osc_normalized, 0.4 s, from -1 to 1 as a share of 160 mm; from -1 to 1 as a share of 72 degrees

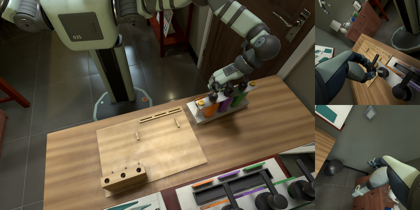R 476 -328 1239, 1 0 -100, 96 -29 1, 81, tips 13 -10 103, 18 89 104, 3 90 105, -11 90 102. L 416 512 1001, 1 1 -100, -10 100 1, 15, tips 13 -25 104, 20 -52 105, 5 -53 105, -8 -36 47. Base. Camera 812 277 1536, -54 1 -84, 7 100 -3

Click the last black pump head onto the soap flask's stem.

[0.000, -0.002, -0.001, 0.000, 0.000, 0.000, -1.00, 0.000, 0.000, 0.000, 0.000, 0.000, 0.000, 0.000, 0.000, 0.000, 0.000, 0.000, 0.000, -0.004, 0.013, -0.015, -0.002, -0.006, -0.024, 0.99, 0.000, 0.000, 0.000, 0.000, 0.000, 0.000, 0.000, 0.000, 0.000, 0.000, 0.000, 0.000, 0.000, 0.000, 0.000]
